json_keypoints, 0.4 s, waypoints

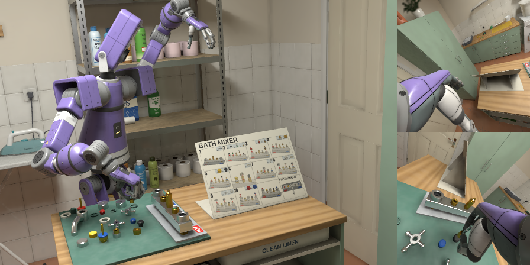R 428 -350 106, 0 -1 -100, 83 56 0, 3, tips 18 33 107, 18 57 108, 7 45 63, -10 43 56. L 348 279 616, 0 0 -100, -100 0 0, 96, tips 15 12 123, 21 -106 124, 4 -106 125, -13 -107 122. Base. Camera 1455 -1400 704, -55 80 -24, 83 55 -7
{"right": {"points": [427.6, -348.9, 226.3, 418.0, -356.1, 106.3, 437.1, -343.3, 106.2], "thumb": [17.6, 33.1, 106.9], "index": [18.3, 57.3, 108.5], "middle": [6.7, 44.9, 62.9], "ring": [-10.0, 42.8, 56.1]}, "left": {"points": [348.5, 279.1, 736.2, 290.4, 279.2, 616.2, 406.4, 279.2, 616.1], "thumb": [15.0, 12.0, 123.1], "index": [21.1, -105.7, 124.2], "middle": [4.0, -106.2, 125.3], "ring": [-12.6, -106.9, 121.5]}, "base": [0.0, 0.0, 0.000]}

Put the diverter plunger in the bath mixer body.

{"right": {"points": [471.4, -264.3, 247.7, 463.2, -270.6, 127.7, 479.2, -258.6, 127.6], "thumb": [17.8, 39.1, 103.6], "index": [19.5, 50.6, 105.0], "middle": [6.8, 44.9, 62.9], "ring": [-10.0, 42.8, 56.0]}, "left": {"points": [348.5, 279.2, 736.1, 290.4, 279.2, 616.1, 406.4, 279.2, 616.1]}, "base": [-0.2, 0.1, 0.000]}
